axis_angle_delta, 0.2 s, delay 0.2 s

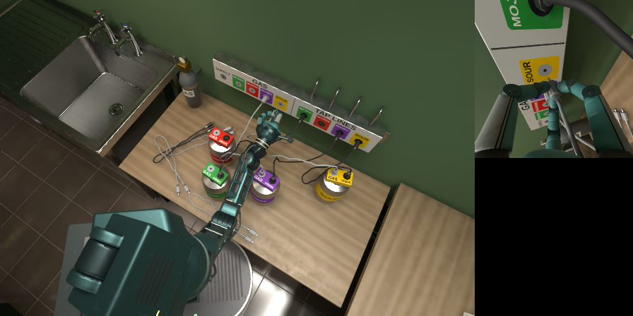R 388 590 290, 33 89 -31, -61 -5 -79, 12, tips 0 -16 150, 13 7 150, -11 7 150. Base. Camera 212 -41 1293, 1 41 -91, 100 -8 -2

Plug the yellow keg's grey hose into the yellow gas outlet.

position: 0.3 0.4 0.0; rotation: 0.40 -0.68 -0.62 0.4; gripper: 4.7; thumb: 0.0 3.7 -3.0; index: -4.5 -2.6 -5.1; middle: 4.3 -2.5 -5.0
base: 0.0 0.0 0.0
